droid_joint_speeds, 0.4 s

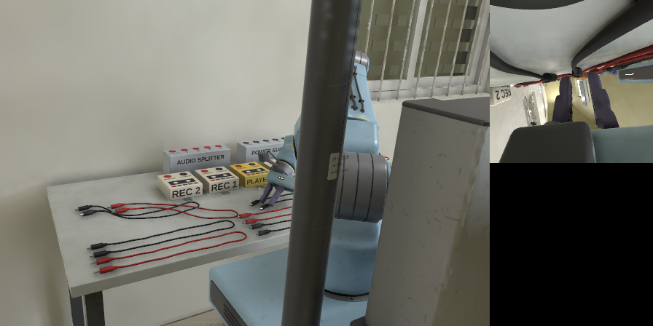R joints 39 62 18 92 -5 79 9, 499 -110 22, -29 71 -64, -93 -37 1, 20. Torso joints 520. Base. Camera -417 491 519, 82 -47 -33, -48 -87 5

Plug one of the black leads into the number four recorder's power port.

[0.00, 0.03, -0.01, -0.01, 0.00, -0.02, 0.00, 0.73, 0.000, 0.000, 0.000, 0.000]
